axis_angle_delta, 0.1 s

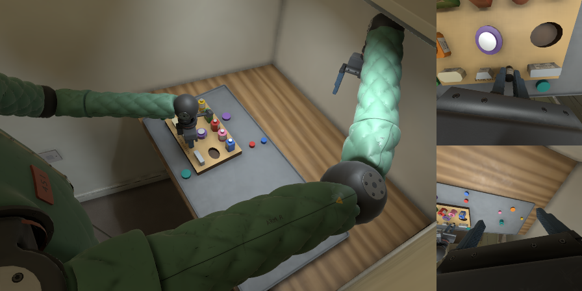R 974 -126 367, -24 -13 -96, 35 -93 3, 110. L 588 238 62, 0 0 -100, -43 -90 0, 16. Camera 233 -410 1085, 34 46 -82, 79 -61 -1

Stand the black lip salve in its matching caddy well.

right position: 0.0 0.0 0.0
left position: 0.0 0.1 -0.1; rotation: -0.89 0.39 0.23 0.1; gripper: 3.1
